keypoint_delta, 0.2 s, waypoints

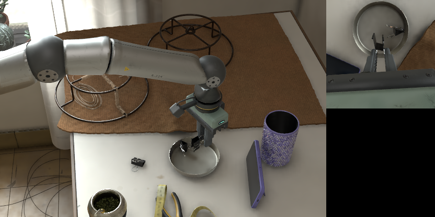R 95 1024 953, 0 100 0, -58 0 82, 15. Camera 1090, -1 69 72, 100 1 0

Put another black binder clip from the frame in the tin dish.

R500509500491500513509500487
